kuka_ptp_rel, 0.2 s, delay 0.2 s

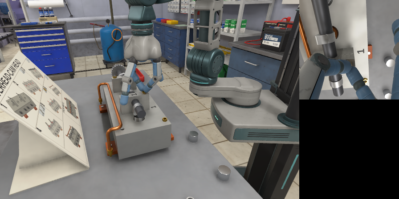R joints 2 -46 -3 104 0 79 -106, 448 212 177, 0 0 -100, -87 49 0, 0, tips 0 -8 154, 98 0 156, 0 6 154, -98 0 155. Torso joints 544. Base. Camera 386 738 413, 8 -88 -47, -100 -8 -3

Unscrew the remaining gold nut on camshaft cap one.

PTP_REL {A1 -1.22, A2 1.57, A3 -1.20, A4 0.88, A5 0.32, A6 -0.18, A7 10.97}
GRIP(13.1)
SET_thumb({thumb_x 0.0, thumb_y -21.1, thumb_z 10.9})
SET_index({index_x 9.8, index_y 0.0, index_z -6.9})
SET_middle({middle_x 0.0, middle_y 31.0, middle_z 17.9})
SET_ring({ring_x -9.1, ring_y 0.0, ring_z -7.1})
